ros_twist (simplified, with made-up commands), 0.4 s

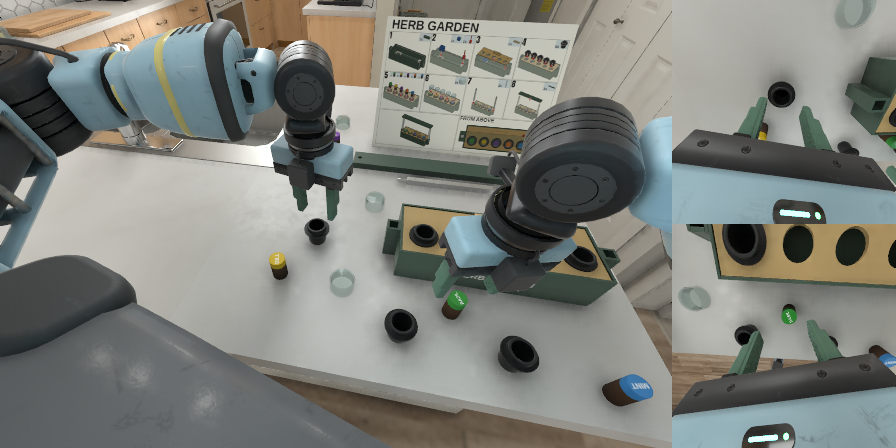R 425 -34 1011, 7 6 -100, 51 -86 -2, 62. L 479 219 1001, 2 -1 -100, 2 -100 1, 46. Base. Head 26 47. Camera 171 35 1343, 61 30 -73, 43 -90 0

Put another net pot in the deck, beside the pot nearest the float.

right_twist: {linear: {x: -0.124, y: 0.130, z: -0.039}, angular: {x: -0.08, y: 0.14, z: 0.03}}
right_gripper: {position: 0.062}
left_twist: {linear: {x: -0.002, y: 0.010, z: -0.026}, angular: {x: 0.00, y: 0.01, z: 0.00}}
left_gripper: {position: 0.046}
cmd_vel: {linear: {x: 0.000, y: 0.000}, angular: {z: 0.000}}
head: {pan: 0.00, tilt: 0.00}
